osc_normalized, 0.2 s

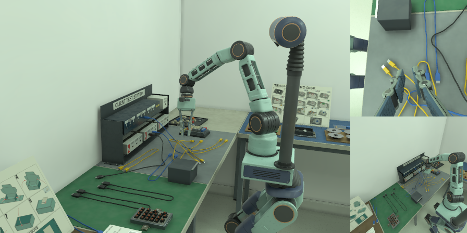R 434 -67 951, -11 38 -92, 97 26 -1, 20. Base. Camera -80 1624 1536, 31 -91 -27, -95 -33 2

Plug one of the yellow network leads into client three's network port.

[-0.152, 0.069, -0.145, -0.008, -0.013, 0.382, 0.71, 0.000, 0.000, 0.000]
